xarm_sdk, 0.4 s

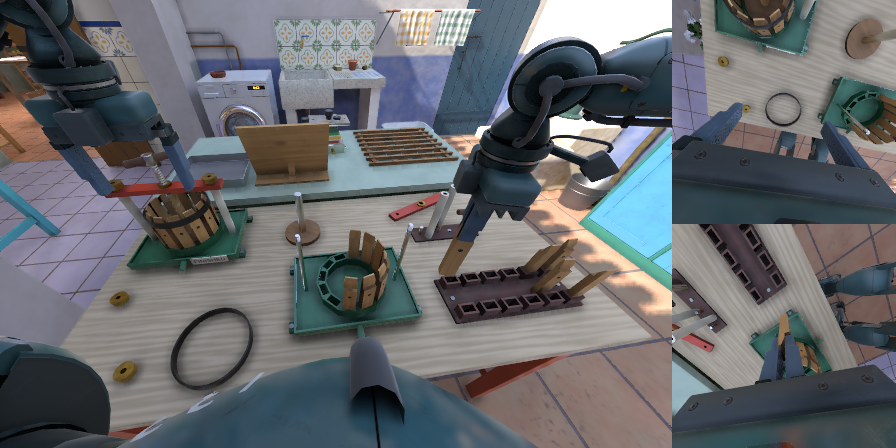R 391 -168 255, -1 -1 -100, -100 9 0, 6. L 369 337 319, -2 1 -100, 26 -96 -2, 110. Base. Head 7 43. Camera 112 10 509, 73 9 -68, 12 -99 0
right.set_servo_cartesian([391.4, -167.5, 255.5, 179.7, -0.8, -95.2])
right.set_gripper_position(46)
left.set_servo_cartesian([368.9, 337.5, 319.3, -179.1, 0.8, 15.3])
left.set_gripper_position(850)
base.move(0.0, 0.0, 0.0)
head.move(7.1, 42.9)

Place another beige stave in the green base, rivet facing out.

right.set_servo_cartesian([375.1, -67.8, 286.4, 180.1, -0.5, -104.9])
right.set_gripper_position(0)
left.set_servo_cartesian([368.5, 337.6, 319.4, -179.1, 0.8, 15.3])
base.move(-0.1, -0.1, 0.0)
